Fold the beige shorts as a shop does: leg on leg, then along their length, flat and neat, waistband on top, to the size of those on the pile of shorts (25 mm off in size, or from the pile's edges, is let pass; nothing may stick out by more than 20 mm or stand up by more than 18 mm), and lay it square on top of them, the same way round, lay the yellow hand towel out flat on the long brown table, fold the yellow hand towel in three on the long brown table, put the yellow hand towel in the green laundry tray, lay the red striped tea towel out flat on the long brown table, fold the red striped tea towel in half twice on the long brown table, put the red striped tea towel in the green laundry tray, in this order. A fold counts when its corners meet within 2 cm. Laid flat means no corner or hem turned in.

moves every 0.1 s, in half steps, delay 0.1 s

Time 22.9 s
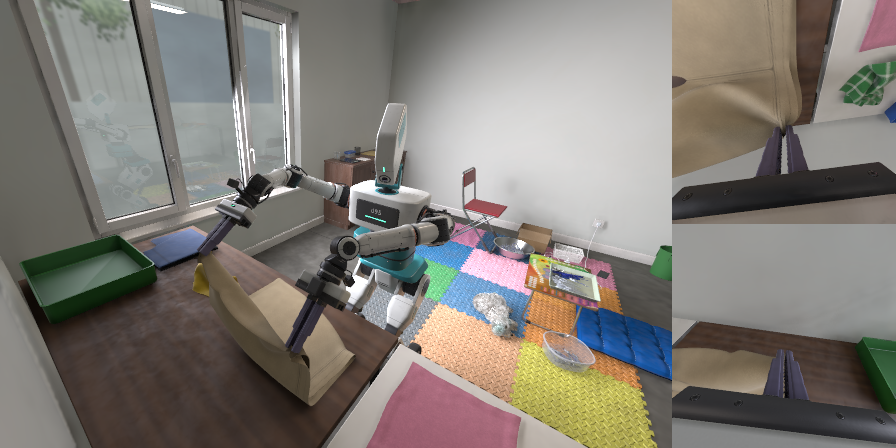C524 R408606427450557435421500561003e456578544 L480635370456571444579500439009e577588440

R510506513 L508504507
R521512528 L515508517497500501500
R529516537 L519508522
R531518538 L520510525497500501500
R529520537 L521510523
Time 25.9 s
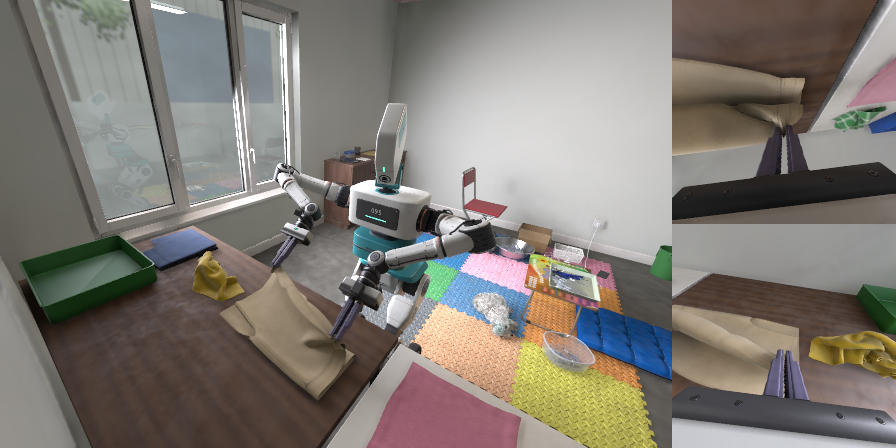C524 R448650480450558435421500561003e441586582 L506659402449555434579500439009e607588433

R512526518 L508512507
R505510508 L503506503
hold
hold
hold
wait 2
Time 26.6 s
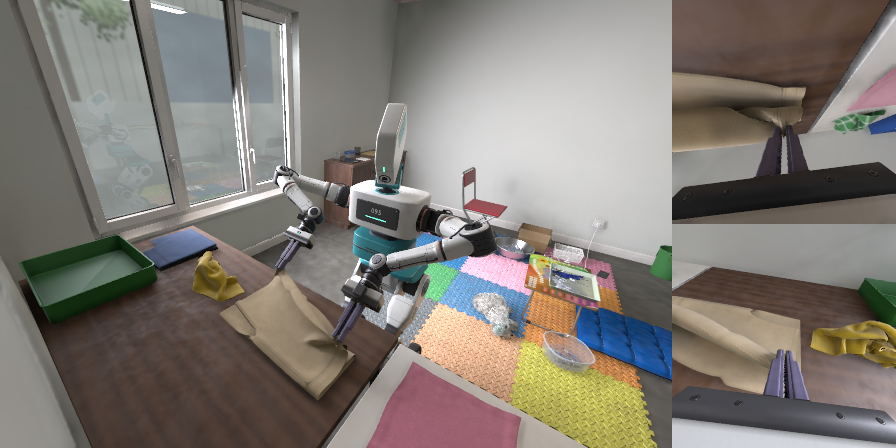C524 R450654483450559436421500561003e440589582 L507661403448554433579500439009e608591432

R486482482 L492492488
R471466463499500502500 L485482477
R467460457 L482480474501500498500
R469458458 L482480476503500499500
R469458458 L480478475
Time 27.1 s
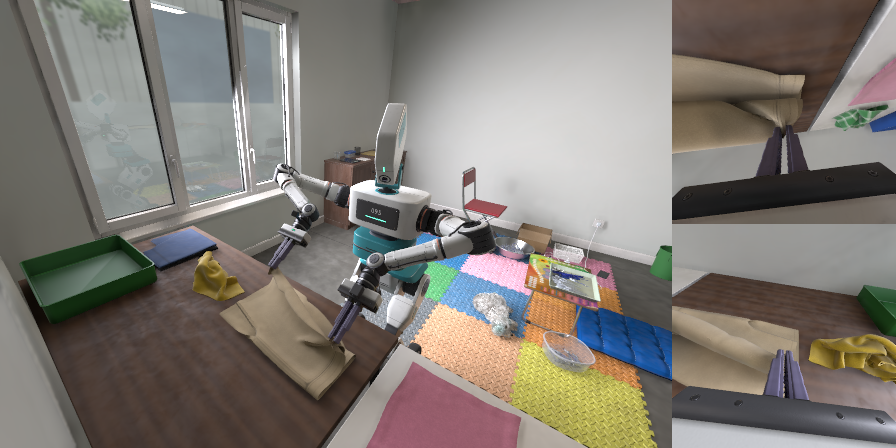C524 R444647475450558436421500561003e441586581 L504658399449554434579500439009e606589433

R469460458497500501500 L480478475501500498500
R469460458 L480480475501500498500
R468458460 L482480476
R469458458499498502500 L482480476503500499500
R467460457e510482480 L482480476
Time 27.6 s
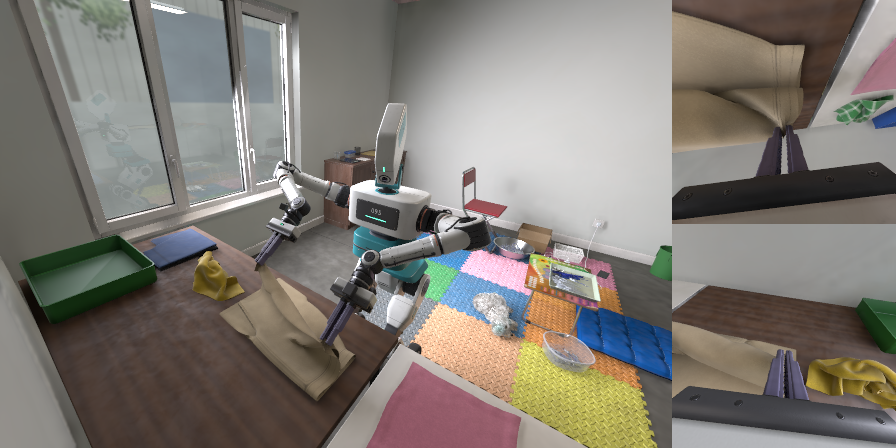C524 R435636464450557435421500561003e443582576 L499652392449556434579500439009e603587434

R467460457497500501500e511482478 L480480475501500498500
R469460458 L480480473
R464460454497500501500 L479478472503500499500e480488507
R461460451 L475478469e476488508
R460462448497500501500 L474478466
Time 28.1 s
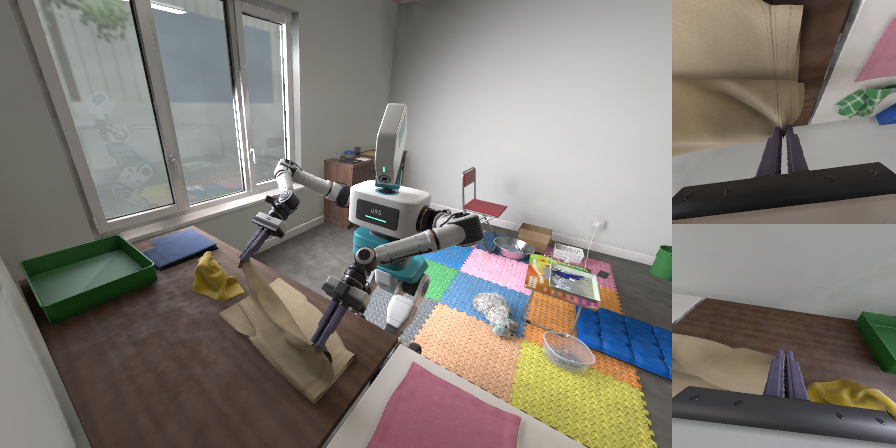C524 R426625451450556434421500561003e446578570 L493646384450558436579500439009e598584435

R458462447497500503500 L474480466501500498500
R458462447 L475480465
R458460447 L474478466503500499500
R460460448499500504500 L474478466
R461462446497500503500 L474478466501500498500
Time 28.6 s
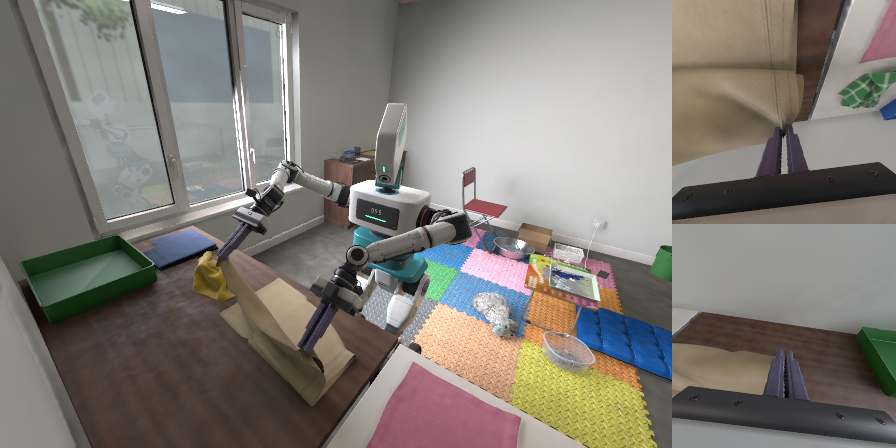C524 R414615437449555434421500561003e449577558 L486641375451560437579500439009e590584437

R459460446 L474480466501500498500
R461464451 L476480467503498499500
R477478472 L486488480
R491492490
L500498500
